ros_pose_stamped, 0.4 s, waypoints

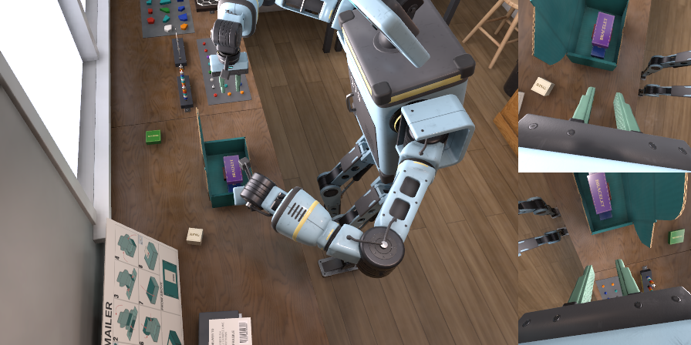R 490 -143 298, -1 0 -100, 100 -2 -1, 36. L 480 214 206, -1 -47 -88, -100 1 0, 32. Base. Camera 599 837 1252, -12 -55 -82, -98 18 3
right_pose: {position: {x: 0.4899, y: -0.1432, z: 0.2979}, orientation: {x: -0.714, y: -0.700, z: 0.005, w: 0.002}}
right_gripper: {position: 0.0360}
left_pose: {position: {x: 0.4799, y: 0.2141, z: 0.2064}, orientation: {x: 0.683, y: -0.689, z: 0.170, w: 0.173}}
left_gripper: {position: 0.0324}
base: {forward: 0.0000, left: 0.0000, turn_left: 0.000}

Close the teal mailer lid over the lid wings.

right_pose: {position: {x: 0.5995, y: -0.0462, z: 0.3239}, orientation: {x: -0.711, y: -0.703, z: 0.005, w: 0.003}}
left_pose: {position: {x: 0.5752, y: 0.2123, z: 0.2227}, orientation: {x: 0.675, y: -0.676, z: 0.211, w: 0.208}}
base: {forward: 0.0000, left: -0.0001, turn_left: 0.000}
